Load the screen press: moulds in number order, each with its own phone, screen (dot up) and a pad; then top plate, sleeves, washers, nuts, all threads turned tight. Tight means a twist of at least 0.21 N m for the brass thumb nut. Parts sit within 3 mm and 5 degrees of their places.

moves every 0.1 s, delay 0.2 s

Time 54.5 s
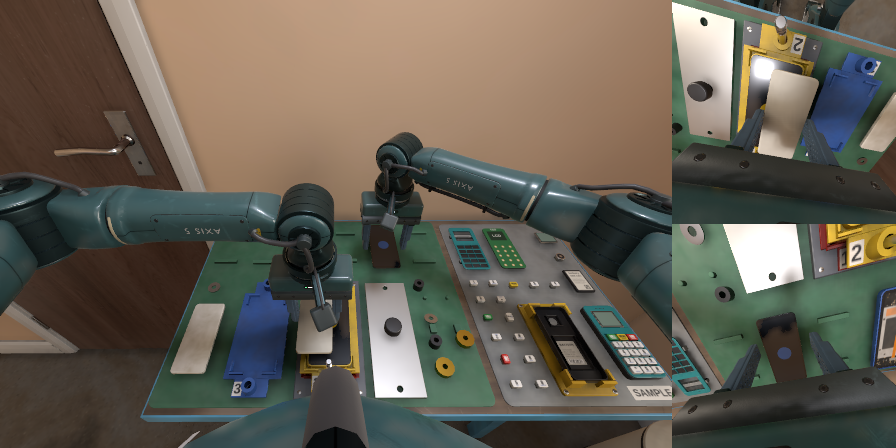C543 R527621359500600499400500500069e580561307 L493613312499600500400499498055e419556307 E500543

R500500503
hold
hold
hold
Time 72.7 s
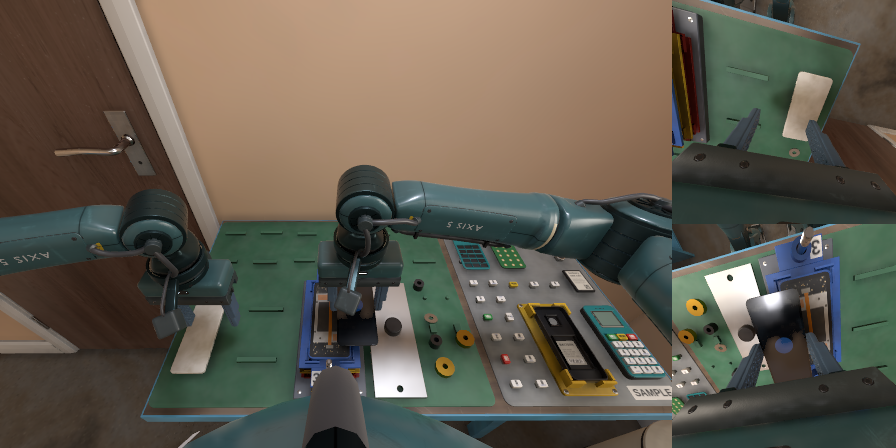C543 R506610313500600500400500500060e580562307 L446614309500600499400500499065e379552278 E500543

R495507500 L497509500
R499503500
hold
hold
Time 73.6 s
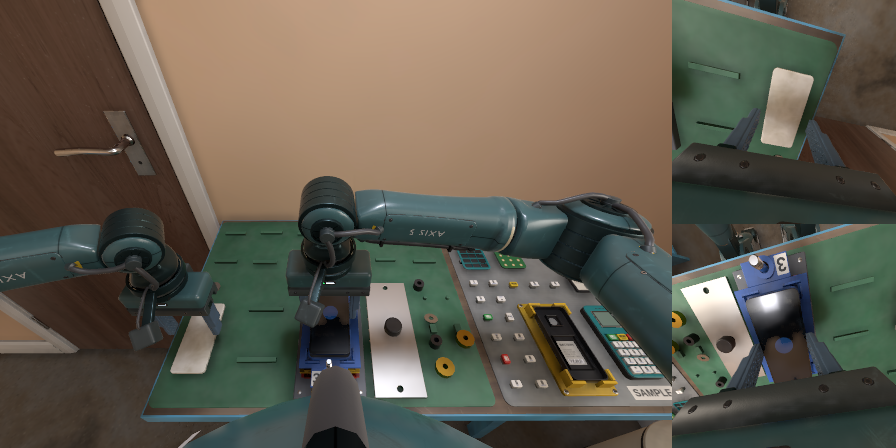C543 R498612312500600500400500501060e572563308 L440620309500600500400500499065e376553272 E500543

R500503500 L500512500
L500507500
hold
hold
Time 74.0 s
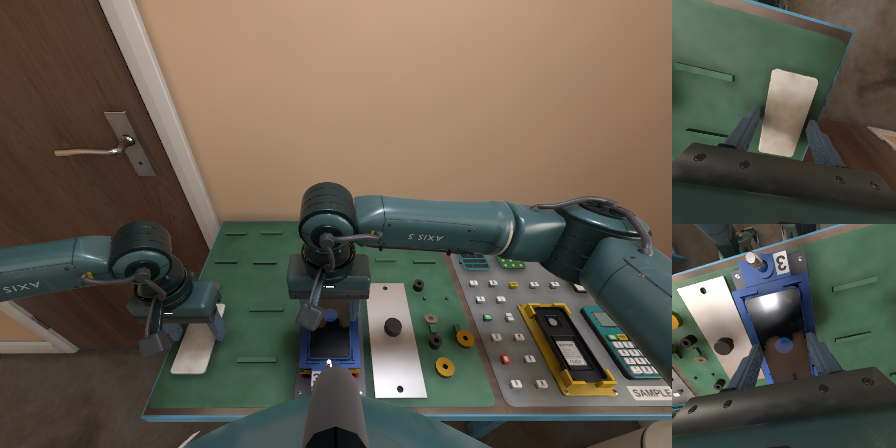C543 R498614312500600500400500501060e572564308 L439626309500600499400500499065e377554273 E500543

R500500500500500500510 L500500500501500500487
R500500500500500500509
hold
hold
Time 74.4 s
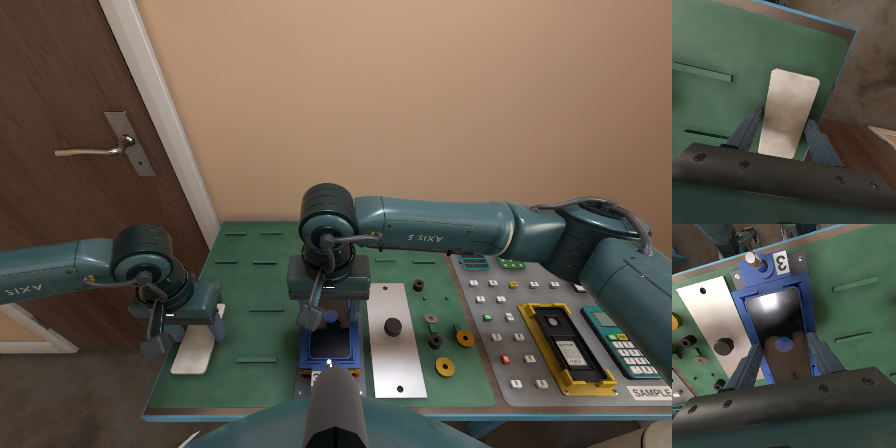C543 R498614312500600500400500501068e572564308 L440627309500600500400500499057e377554273 E500543

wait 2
R502494500 L501491500
R507488500500500500519 L506483500
R520490500 L521479501
R534496500 L537479502
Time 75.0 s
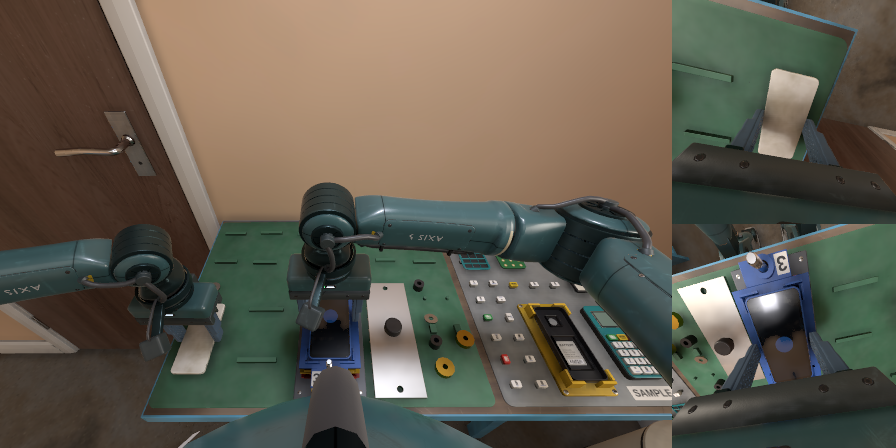C543 R498613312500600500400500501069e573564308 L440625309500600500400500499055e377554272 E500543

R545499500e543501485 L549482502499499500500
R550500499 L554485502
R552501499 L555486502
R551501500 L556486502e546499538
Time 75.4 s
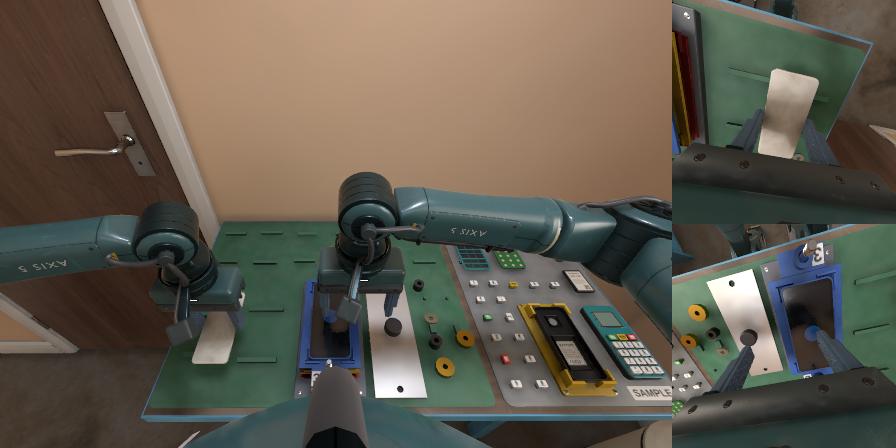C543 R511610312500600500400500501088e585562304 L454617310500600500400500498055e384554284 E500543

R546501499499499500500 L555486503e549496534
R539503499 L554487502
R525508500 L550488502
R511511501 L543491501
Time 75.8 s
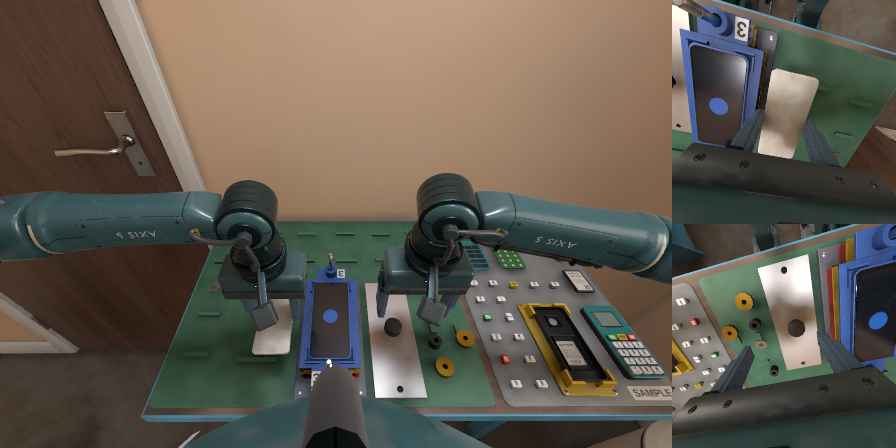C543 R533611312500600500400500500088e605561293 L478611311499600500400499498055e404554300 E500543

R503508500 L528500501
L514508501
L504508501
L501504500
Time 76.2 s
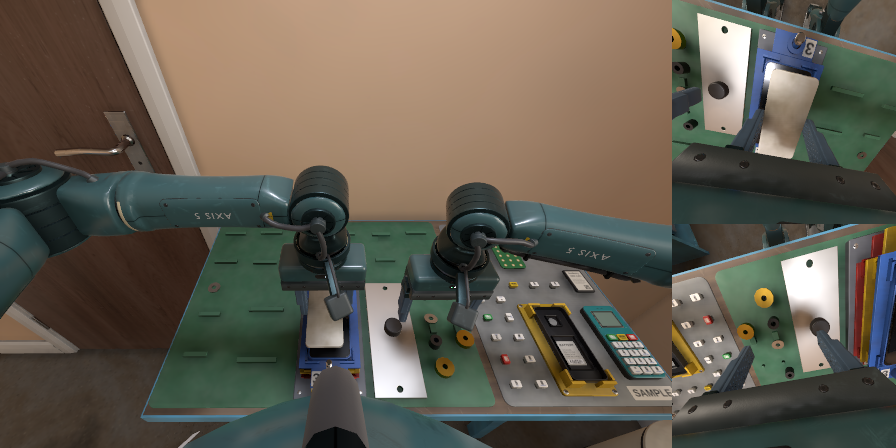C543 R540614312500600500400500500088e611561288 L496608312499600500400499498055e421553308 E500543

hold
hold
hold
hold
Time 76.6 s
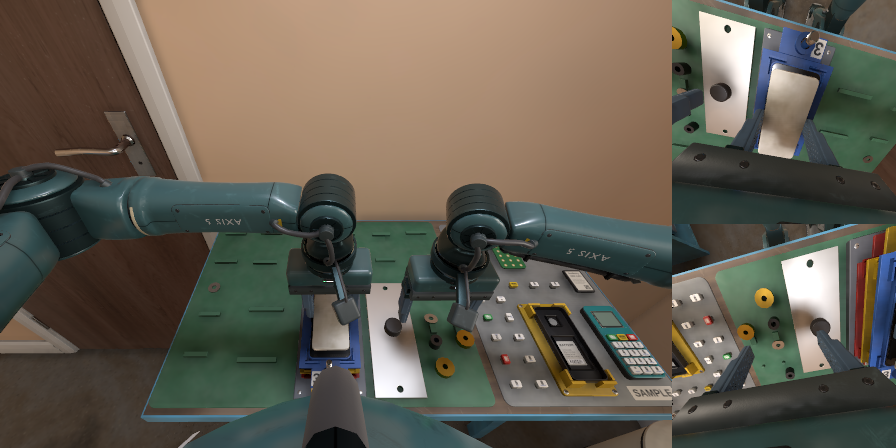C543 R540614312500600500400500500088e611561288 L497610312500600500400500498055e423554308 E500543

L499500500500501500500
L499502499
L500504499
L500506500
L500505500
L500503500
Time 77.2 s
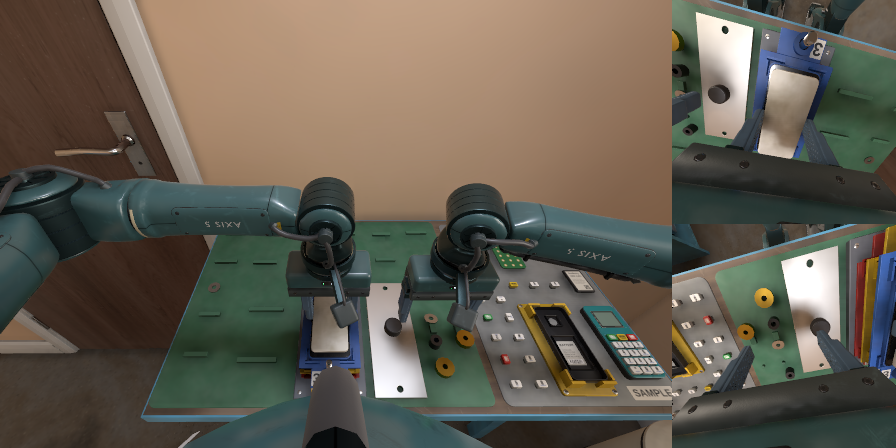C543 R540614312500600500400500500088e611561288 L497611312500600500400500499055e422555308 E500543

hold
L500500500500500500510
hold
hold
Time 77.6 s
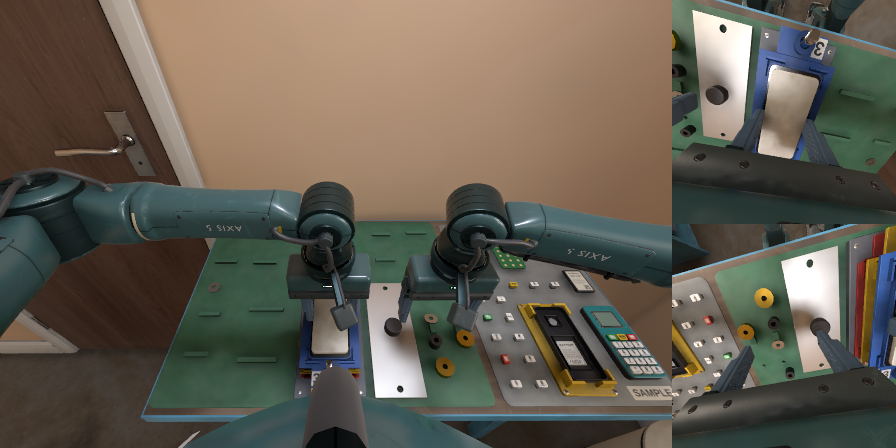C543 R540614312500600500400500500088e611561288 L497612312500600500400500499055e422556308 E500543

hold
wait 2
L499493501
R499501500 L496486502
R493502500 L485485505
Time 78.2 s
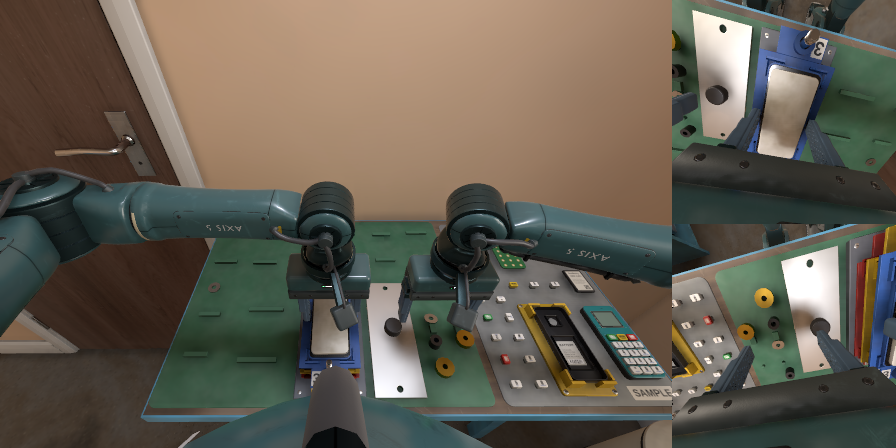C543 R540614312500600500400500500088e611561288 L497612312500600500400500499065e422556308 E500543

R486504500 L473489509500500500467
R475507500 L462495514
R468510500 L455501517
R472509500 L452508518
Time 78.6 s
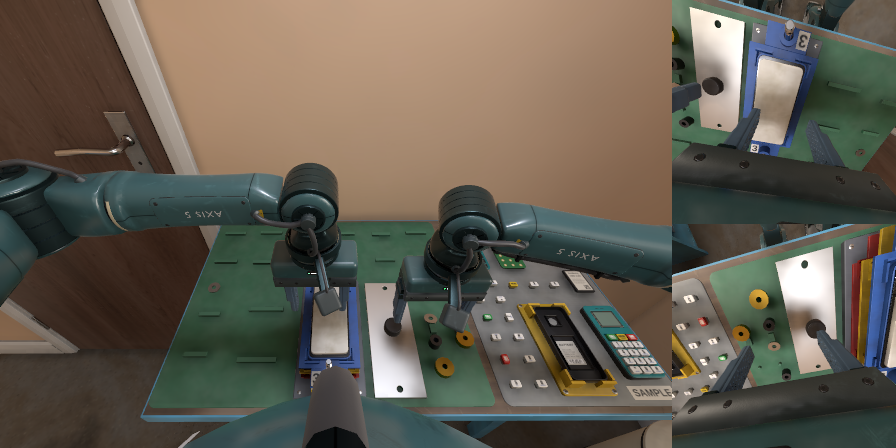C543 R537615312500600500400500500088e608562290 L490607314500600500400500499065e416552306 E500543

R481506500 L453512518
R491503500 L455515519
L456516519
R500500500 L455516519
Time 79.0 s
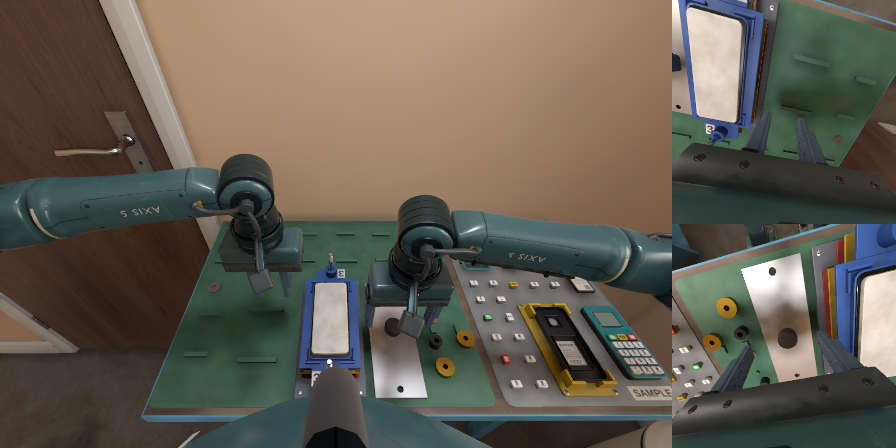C543 R526619312500600499400500500088e599566296 L471609321500600500400500499032e400552298 E500543

L455515519
L457515518
L460514517
L470511513
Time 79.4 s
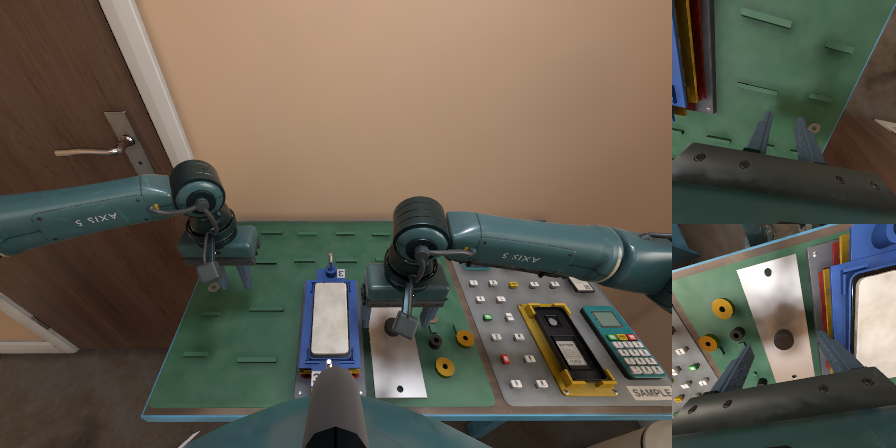C543 R525619312500600500400500500088e598566297 L451616329501600499400501499032e389554289 E500543

L482507508
L492503504
L497501501
hold
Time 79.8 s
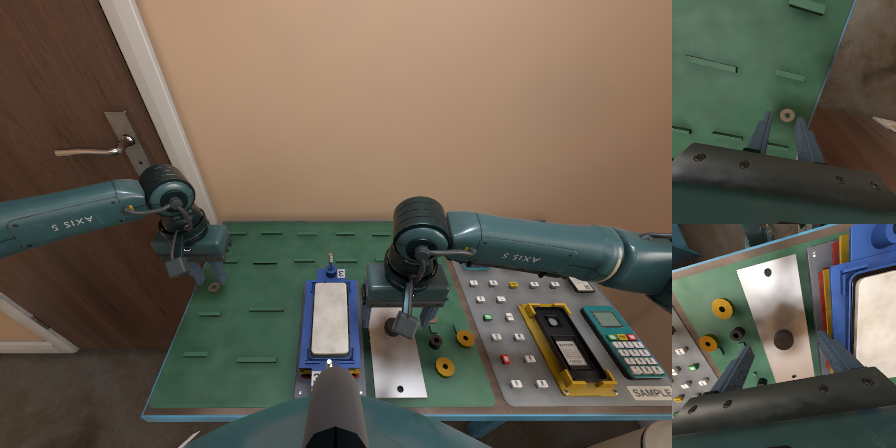C543 R525619312500600500400500500088e598566297 L438621335501600499400501499032e384554284 E500543

hold
R500506501500500500497
R501513502
R502520501
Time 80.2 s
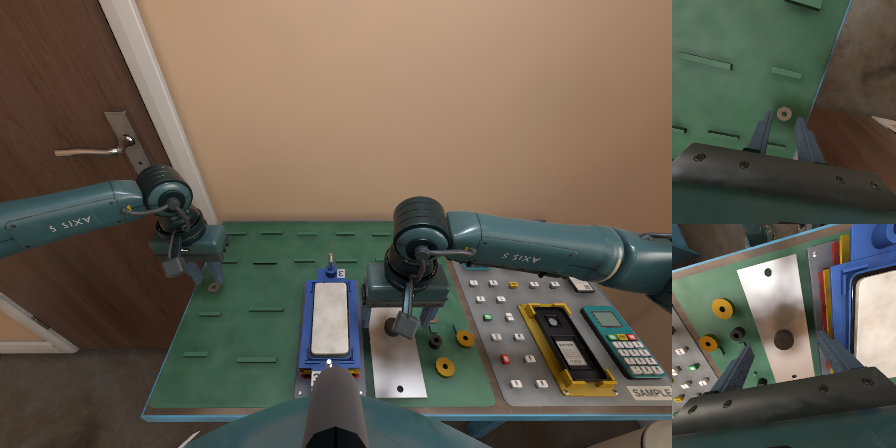C543 R525619312500600500400500500088e598566297 L437621335500600500400500498032e384554283 E500543

R501523501
R501519501
R500512501
hold
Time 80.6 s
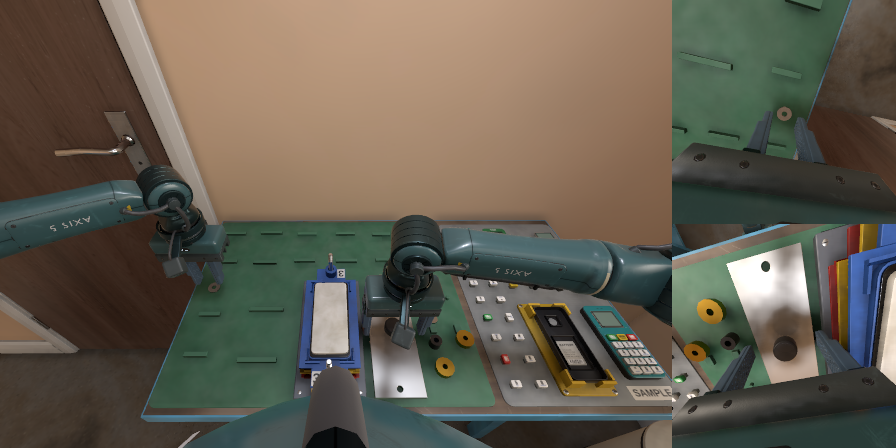C543 R526628312500600499400500500085e598569295 L437621335500600500400500498032e384554283 E500543

hold
R500500500500500500483
hold
hold
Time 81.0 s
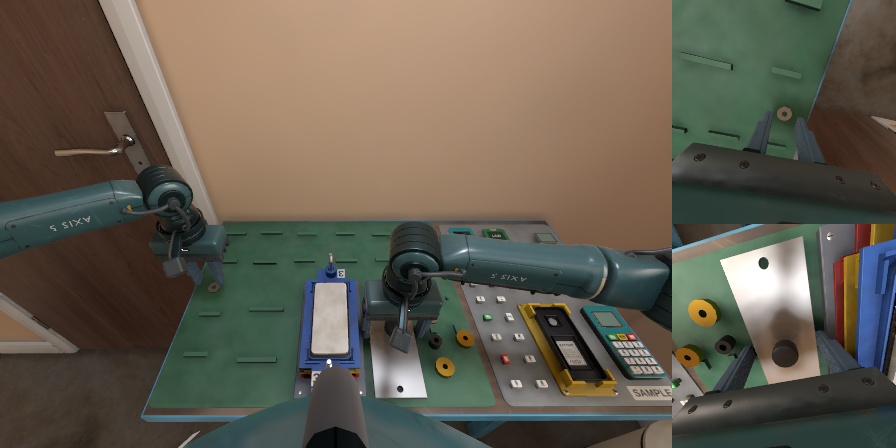C543 R526630312500600500400500500085e598570295 L437621335500600500400500498032e384554283 E500543

hold
hold
hold
R500491500
R500480500
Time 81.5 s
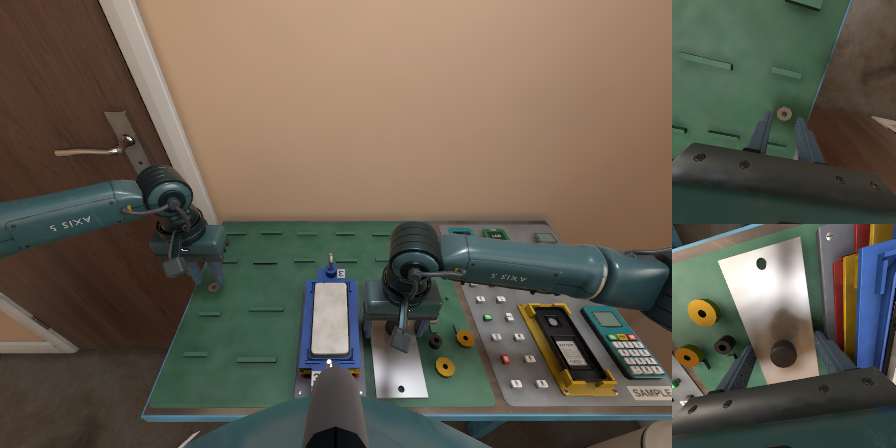C543 R526630312500600500400500500080e598570295 L437621335500600500400500498032e384554283 E500543

R500463500
R499450499
R492446499
R482449499
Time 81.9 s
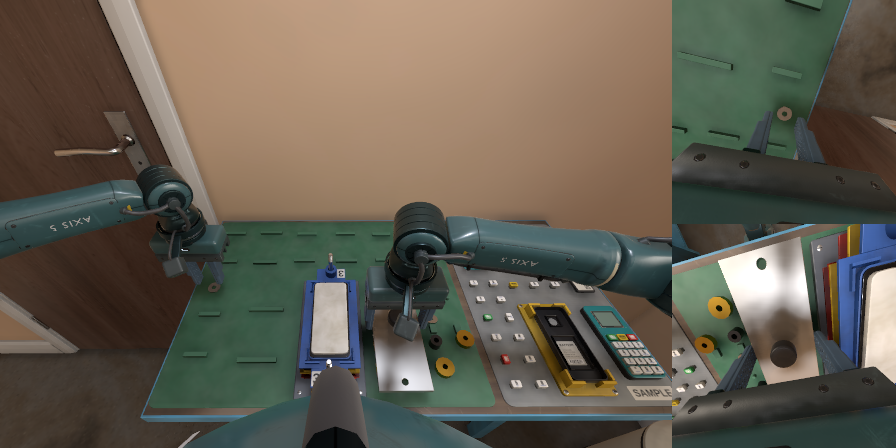C543 R526619312500600500400500500080e599567296 L437621335500600500400500498032e384554283 E500543

R467462500e468476523
R455475500e457476525
R451486499501500500500e453485521
R454493499501500500500e456494515
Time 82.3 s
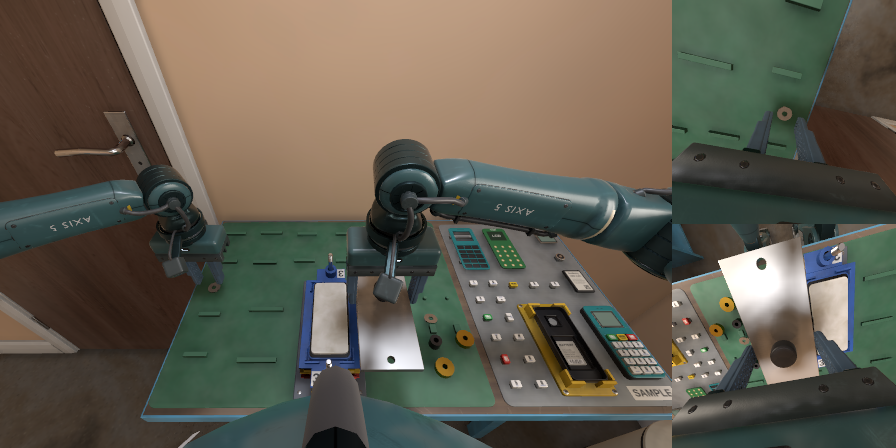C543 R515600312500600499400500500080e591557303 L437621335500600500400500498032e384554283 E500543

R468501500e470501508
R484506500e485503503
R495506500e495501501
hold
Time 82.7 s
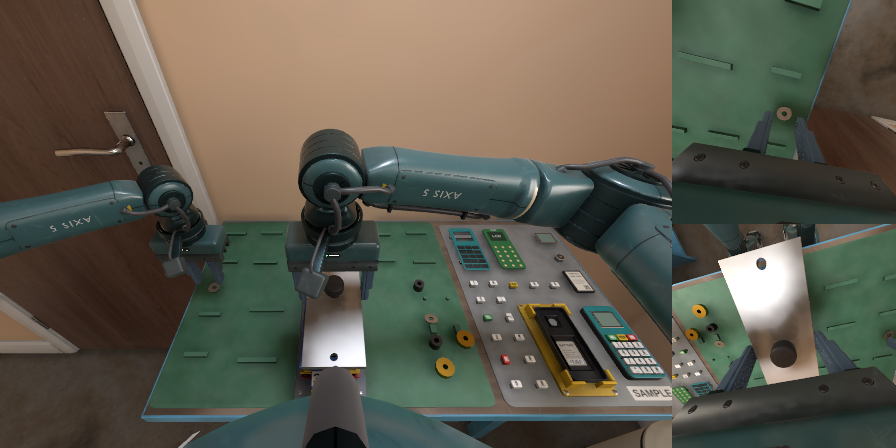C543 R498599312500600500400500500080e573553310 L437621335500600500400500498032e384554283 E500543

hold
hold
R500499501
R499500503
hold
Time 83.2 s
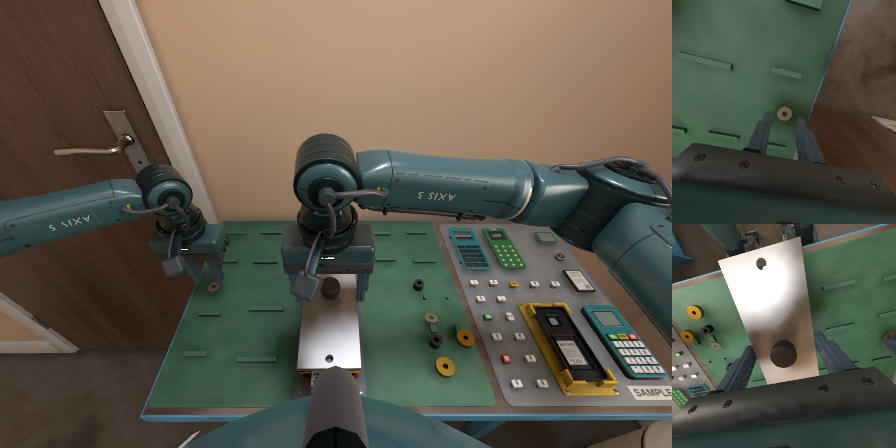C543 R498599312500600500400500500080e572553310 L437621335500600500400500499032e384554283 E500543

R500501501
R500505500
R500510500
R500512500
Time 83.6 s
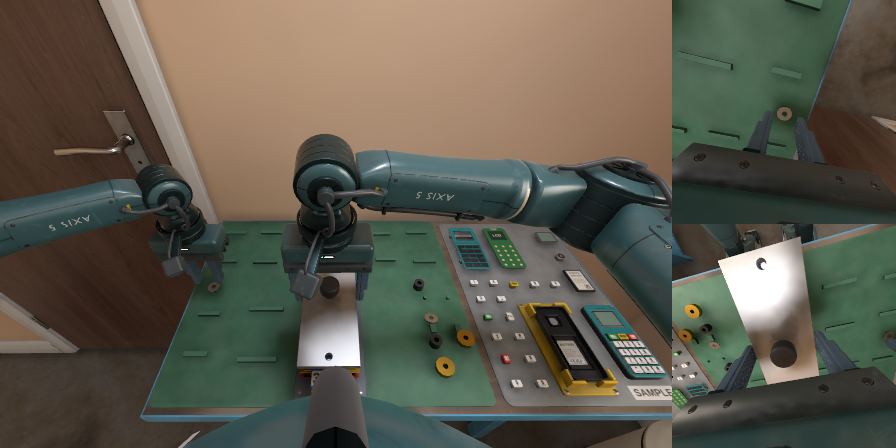C543 R497600313500600500400500500080e572553310 L437621335500600500400500498032e384554283 E500543

R500511500
R500507500
R500504500
R500502500
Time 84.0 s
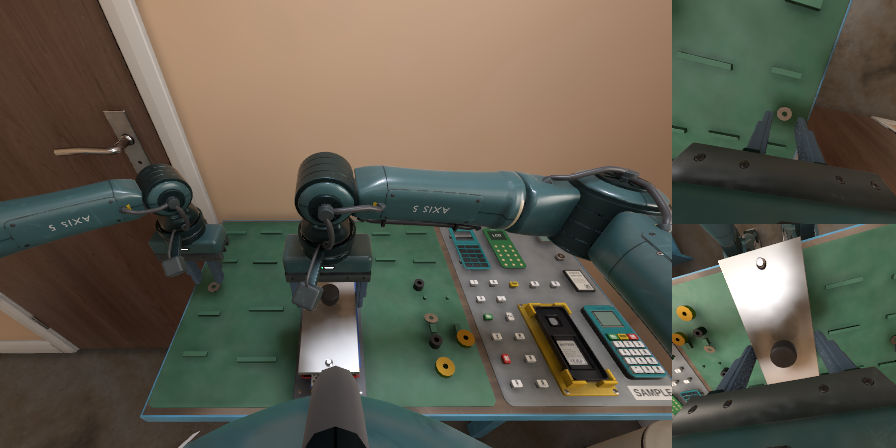C543 R497605313500600500400500500080e572556310 L437621335500600500400500498032e384554283 E500543

hold
hold
R500499499
R500497499500501500500
hold
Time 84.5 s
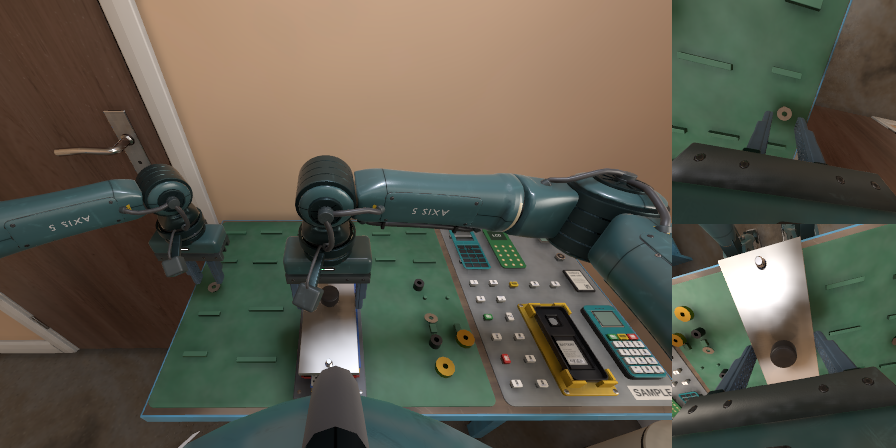C543 R497606313500600500400500500080e572556310 L437621335500600500400500498032e384554283 E500543

R500498500
R500501500
R500502500
R500501500
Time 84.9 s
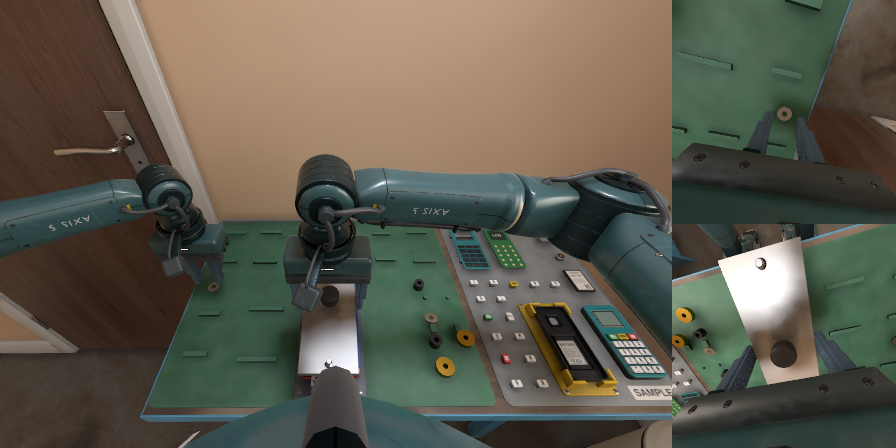C543 R497606313500600500400500501080e572556310 L437621335500600500400500498032e384554283 E500543

hold
hold
R500499500
R500498500501499500500
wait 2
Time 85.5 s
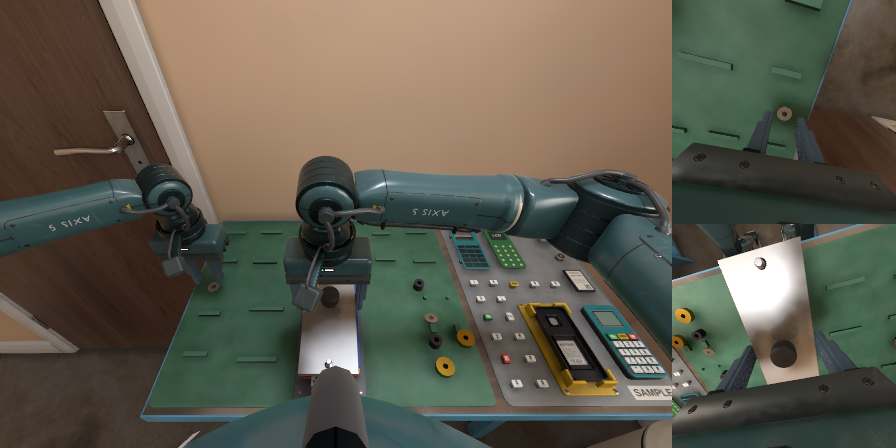C543 R497606313500600499400500501080e572556310 L437621335500600500400500498032e384554283 E500543

R501500500
R500502500
hold
hold
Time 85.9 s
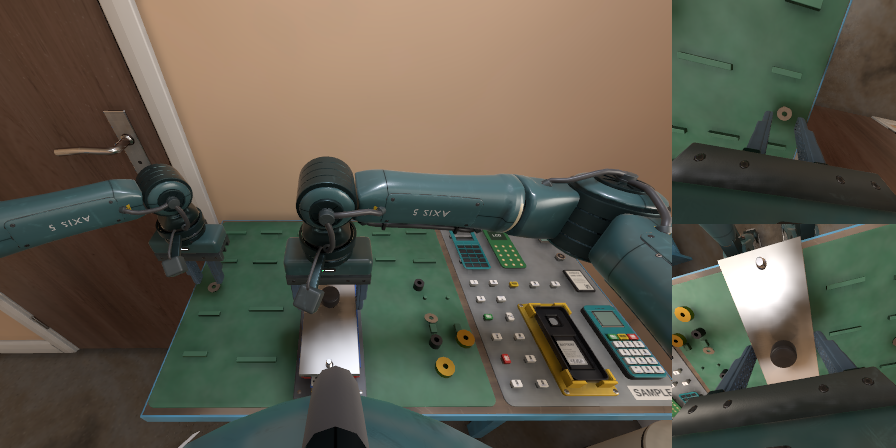C543 R498606313500600500400500500080e572556310 L437621335500600500400500498032e384554283 E500543

hold
R500504500
R500510500
R501512500
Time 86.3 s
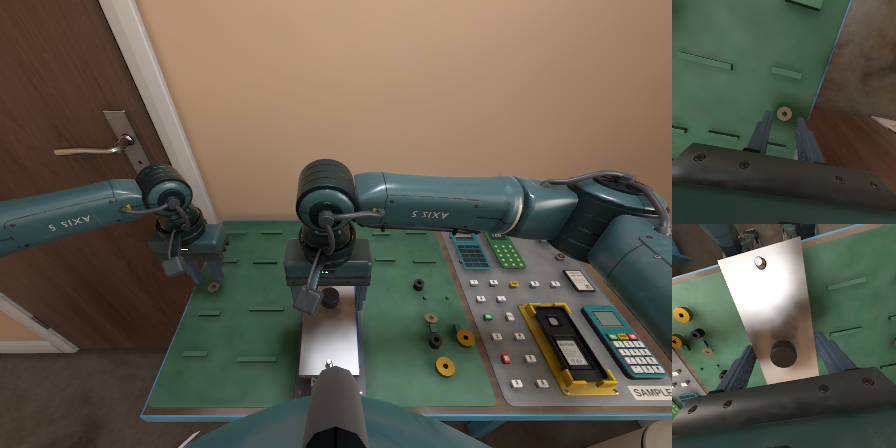C543 R497607313500600500400500500080e572557310 L437621335500600500400500498032e384554283 E500543

R500509500
R500505500
R500502500500500500510
R500501500500500500508
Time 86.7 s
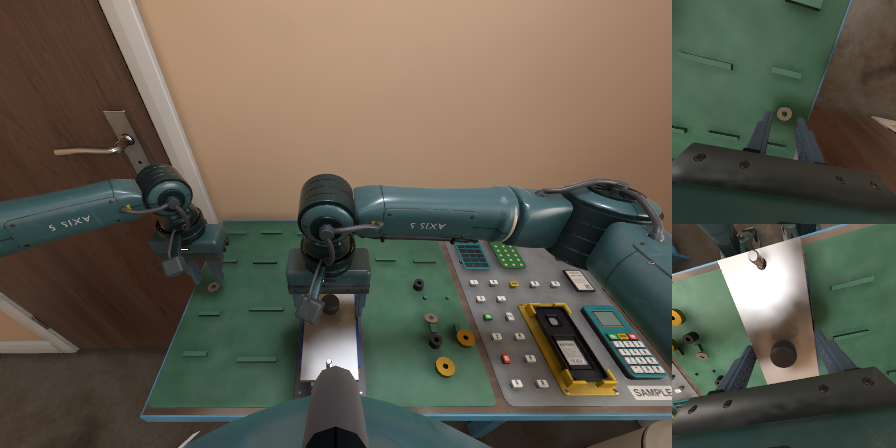C543 R498612313500600500400500500080e572559309 L437621335500600500400500498032e384554283 E500543

hold
hold
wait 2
R500493500
R500484500
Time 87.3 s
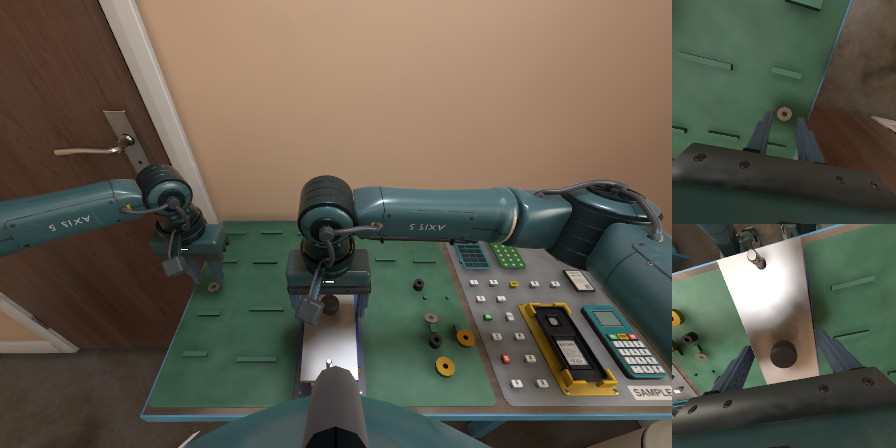C543 R498612313500600500400500500088e572559309 L437621335500600500400500498032e384554283 E500543

R502472500
R505466500500500500460
R512472500500500500460
R519485499500500500460
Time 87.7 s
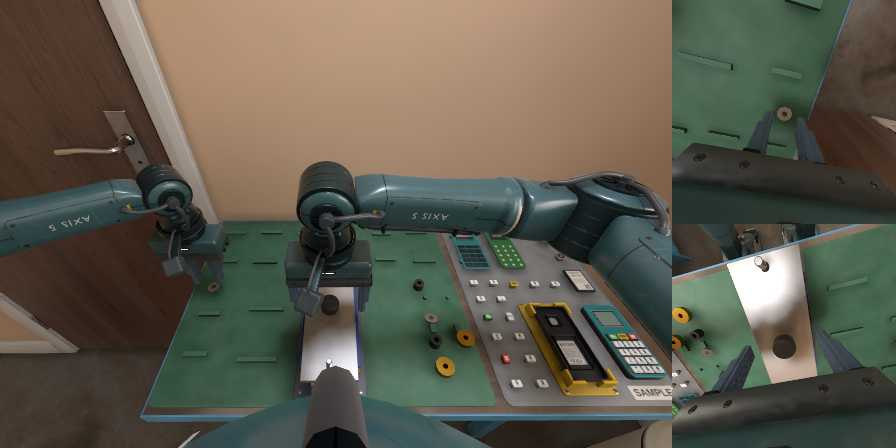C543 R498605313500600500400500500088e572556310 L437621335500600500400500498032e384554283 E500543

R522495501500500500460
R524502504500500500461
R529511511
R534518519
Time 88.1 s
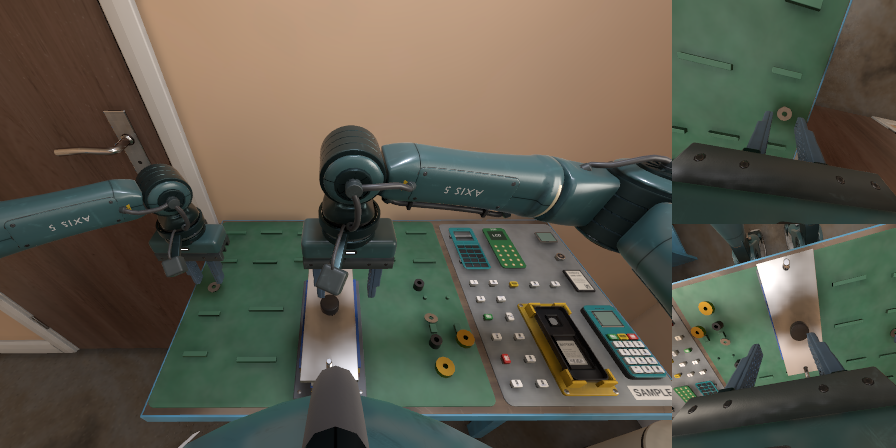C543 R505597313500600500400500500059e579552309 L437621335500600500400500498032e384554283 E500543

R537523523
R537525526
R536526526
R535526526500500500500
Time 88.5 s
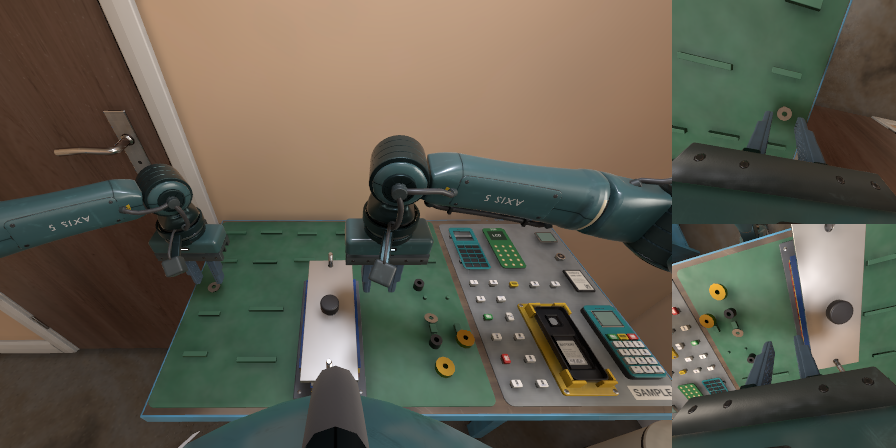C543 R519604320500600500400500500029e592555303 L437621335500600500400500498032e384554283 E500543

R534524526
R532522524
R523517517
R515511512
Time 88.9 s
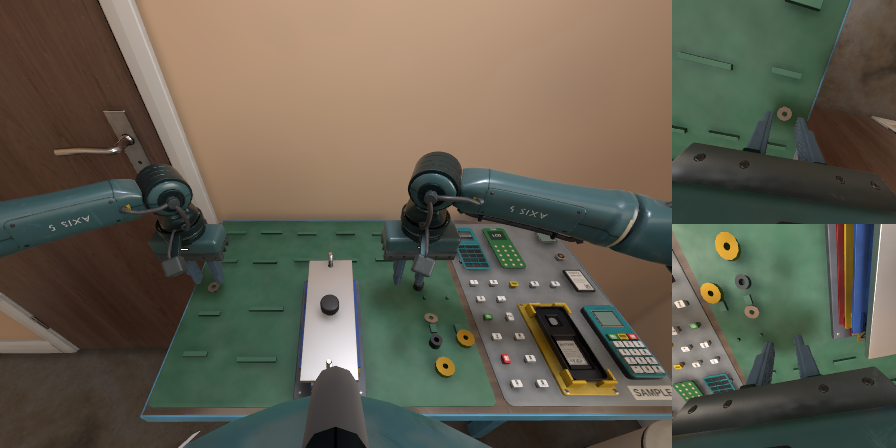C543 R535616331500600500400500500029e601558297 L437621335500600500400500498032e384554283 E500543

R507505506
hold
hold
hold
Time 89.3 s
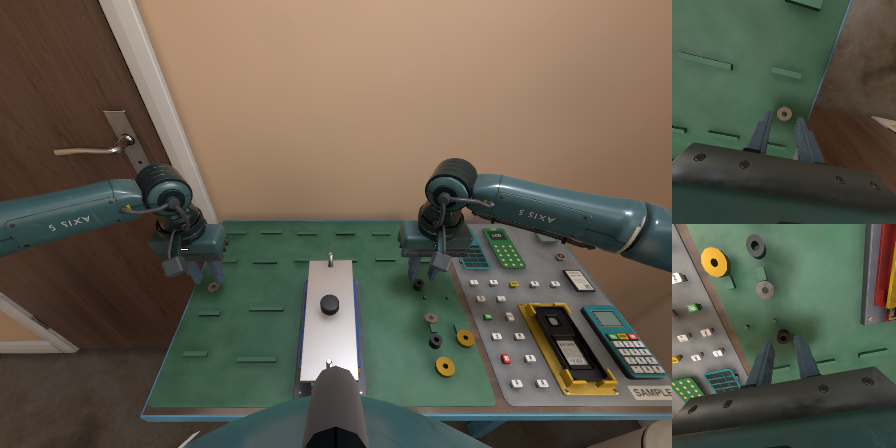C543 R543621337500600500400500500029e604559295 L437621335500600500400500498032e384554283 E500543

hold
R500504500
R500509500
R500513501
R500514501
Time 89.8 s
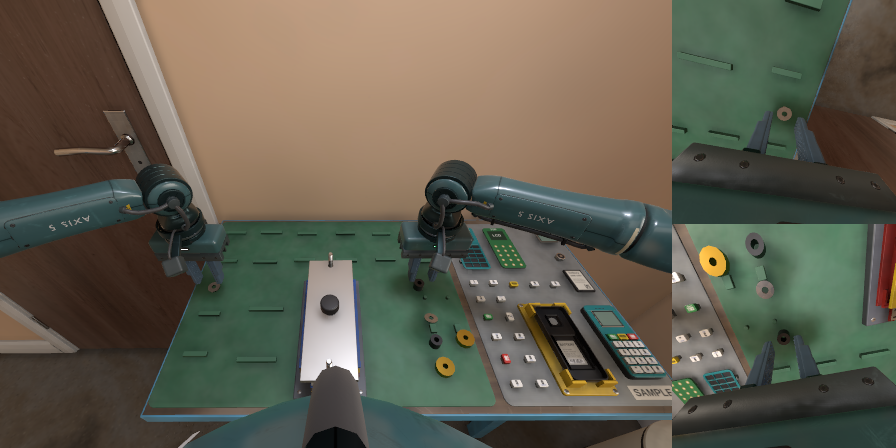C543 R543622337500600500400500500029e604559295 L437621335500600500400500498032e384554283 E500543

R500512500500500501500
R500508500
hold
R500501500
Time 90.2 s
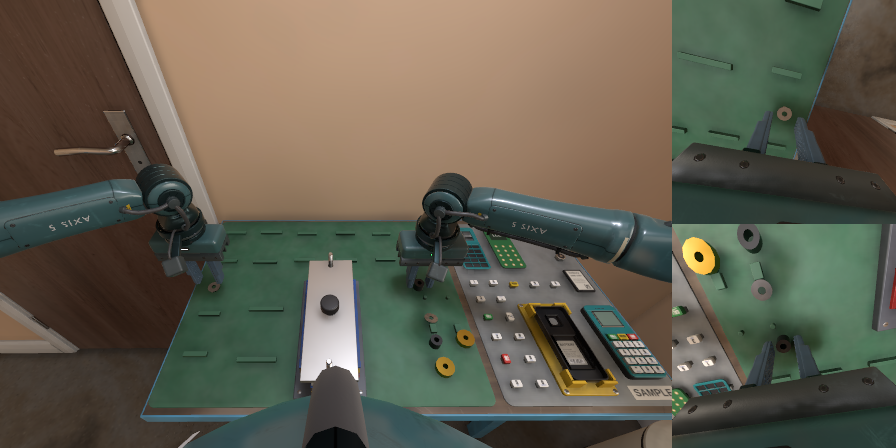C543 R543628337500600500400500500029e603562294 L437621335500600500400500498032e384554283 E500543

R500500500500500500484
hold
hold
hold
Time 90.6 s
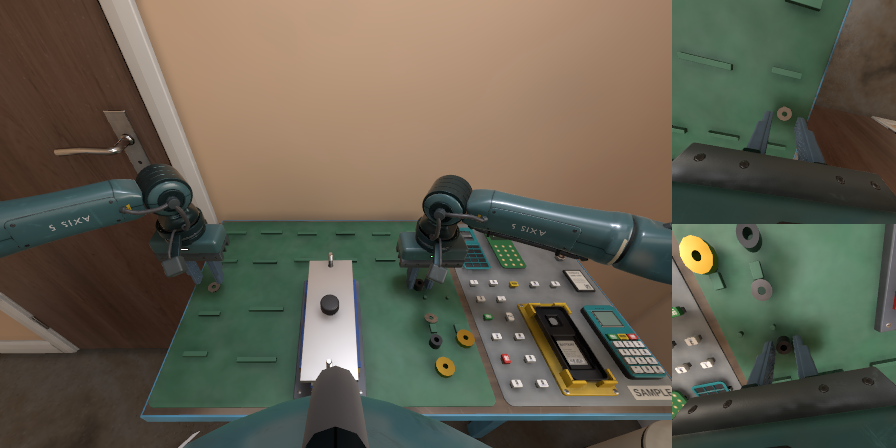C543 R543628337500600500400500500022e603562294 L437621335500600500400500498032e384554283 E500543

hold
R500500500500500500493
R500500500500500500504
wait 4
R498493500
R494485500
R482478499
R469475498
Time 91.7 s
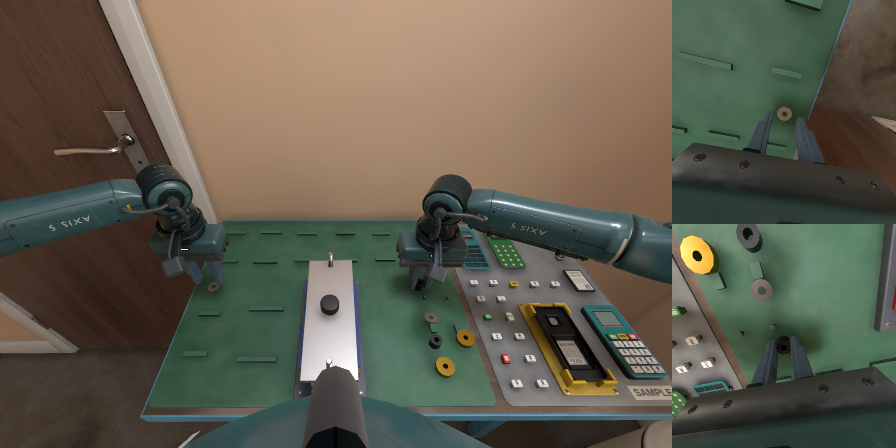C543 R542627337500600500400500500019e603562294 L437621335500600500400500498032e384554283 E500543

R461473498500500499500
R458473498
R458472499
R458472498
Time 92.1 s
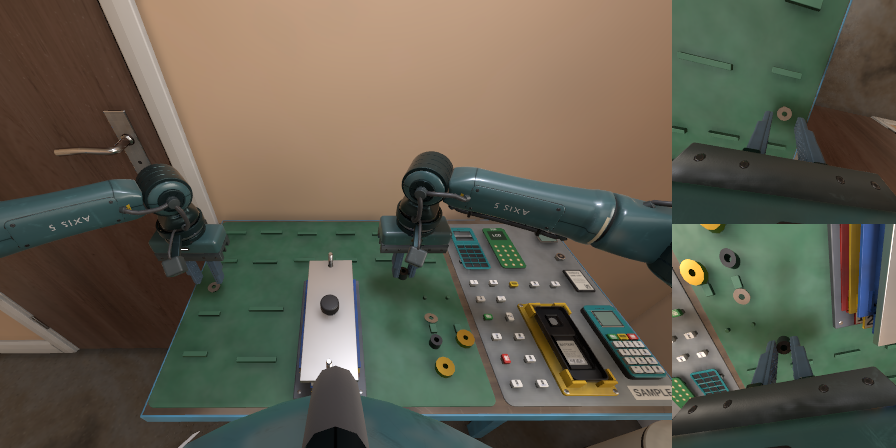C543 R531617336500600500400500500019e596559300 L437621335500600500400500498032e384554283 E500543

R457472498
R458473498
R463476499
R469482499
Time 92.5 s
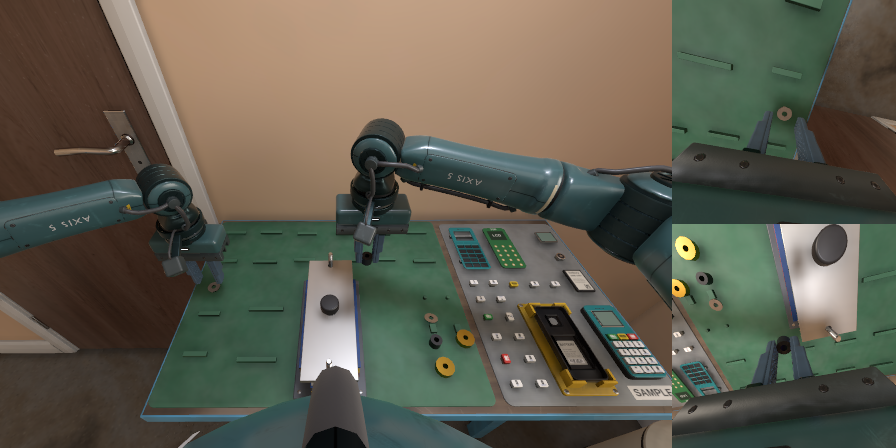C543 R512604336500600500400500500019e581554308 L437621335500600500400500498032e384554283 E500543

R480492499
R490502500
hold
R500502500
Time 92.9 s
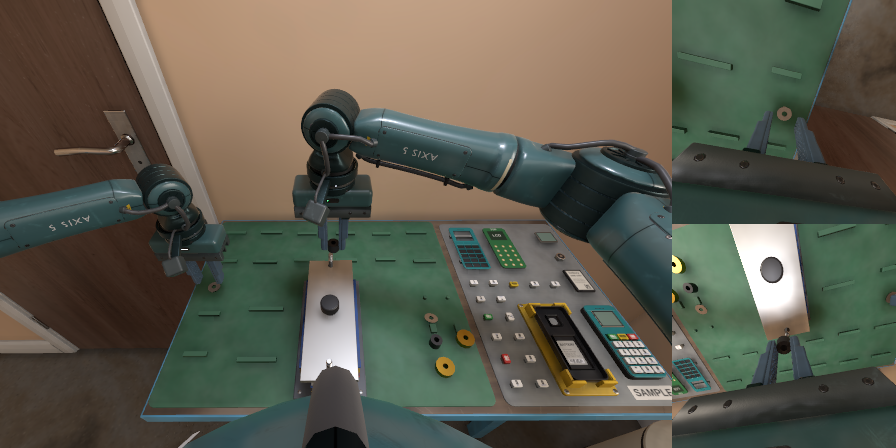C543 R499597335500600500400500500019e569550311 L437621335500600500400500498032e384554283 E500543

hold
hold
R500502501
R500504501
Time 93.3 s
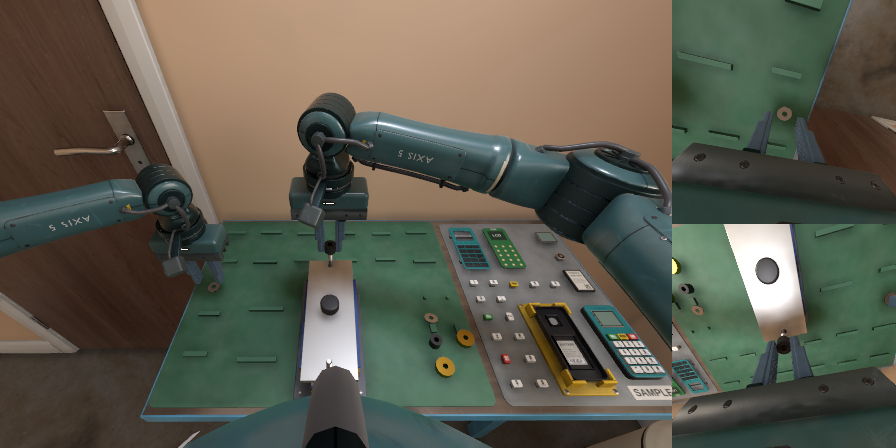C543 R498598335500600500400500500019e568550311 L437621335500600500400500499032e384554283 E500543

R500508501
R501511501
R501513500
R500512500
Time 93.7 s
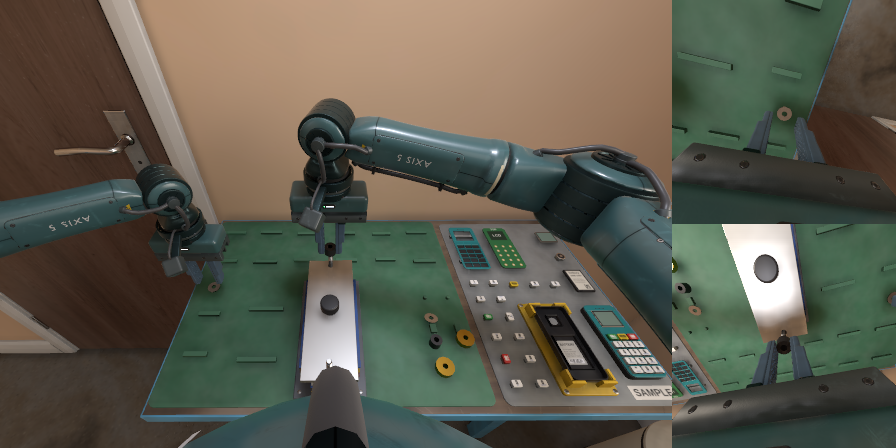C543 R498600336500600500400500500019e568551311 L437621335500600500400500498032e384554283 E500543

R499508500
R500505500
R500503500
hold
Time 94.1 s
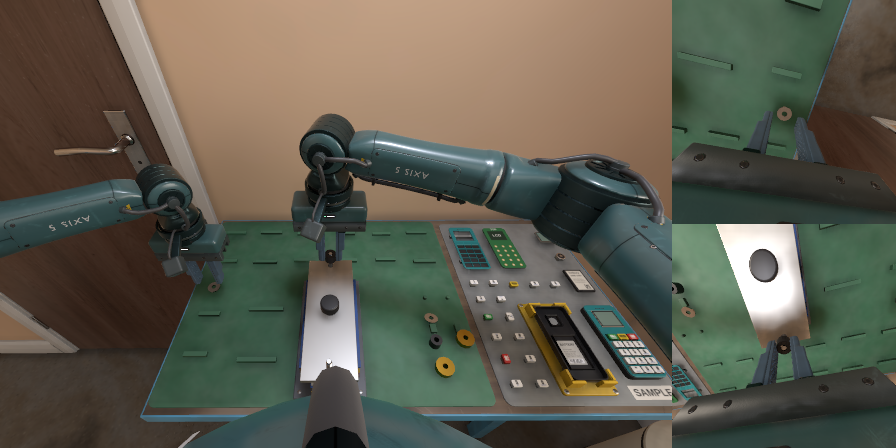C543 R498604336500600500400500500019e568553311 L437621335500600500400500498032e384554283 E500543

hold
R500503500
R500506500
R500508500
R500507500
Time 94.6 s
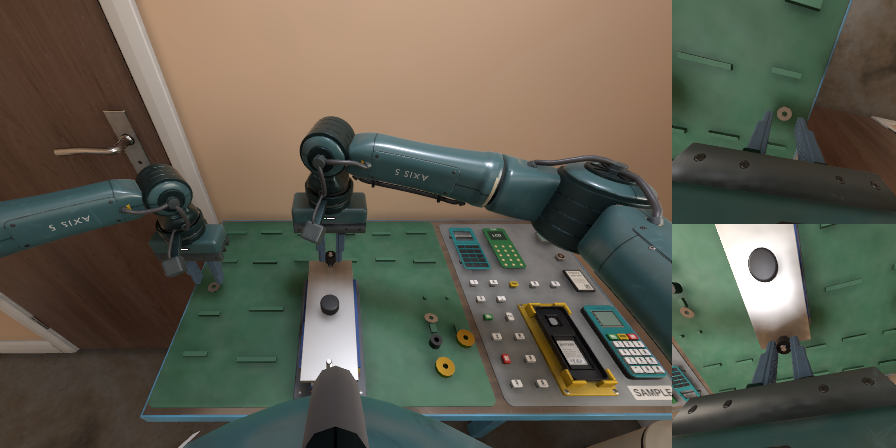C543 R498605336500600500400500500019e568554311 L437621335500600500400500498032e384554283 E500543

R500504500
R500501500500500500510
hold
R500500500
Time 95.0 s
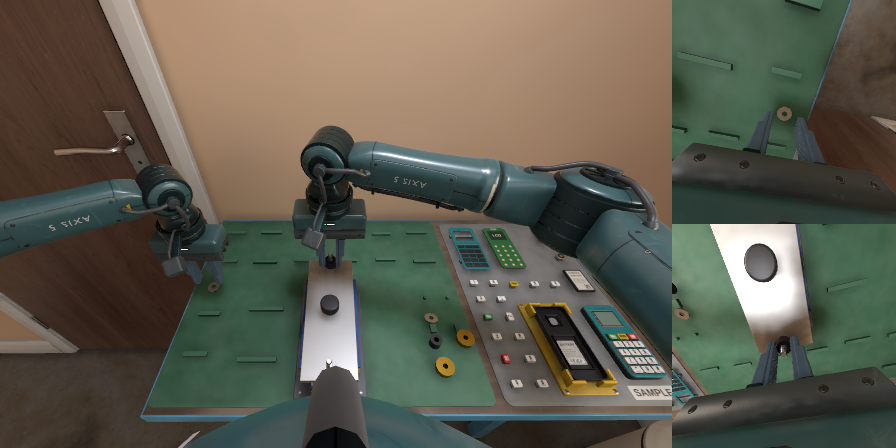C543 R498608336500600500400500500019e568555310 L437621335500600500400500498032e384554283 E500543

hold
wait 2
R500493500
R500484500
R501470499
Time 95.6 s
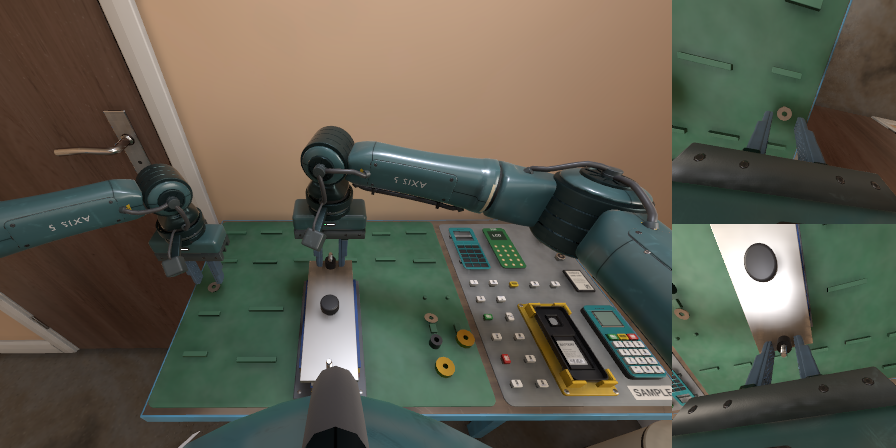C543 R498608336500600500400500500029e568555311 L437621335500600500400500498032e384554283 E500543

R504462497
R511465493
R518476489
R527495484
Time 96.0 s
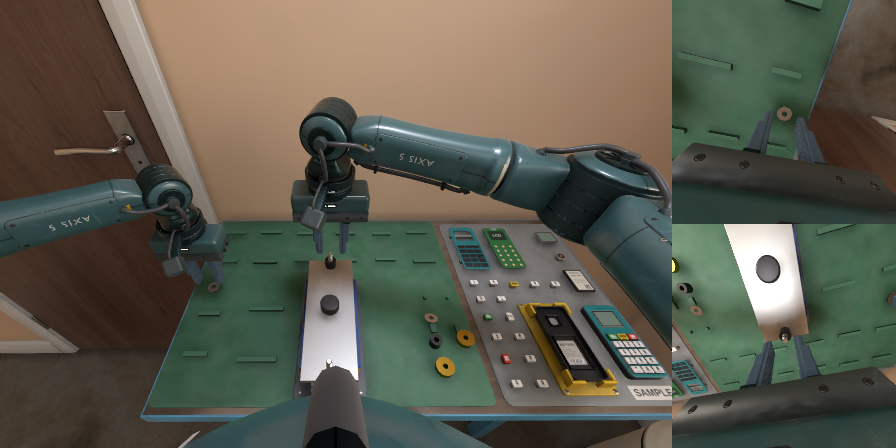C543 R498597335500600500400500500029e569550311 L437621335500600500400500498032e384554283 E500543

R534512479
R537524478
R535528478
R535530478
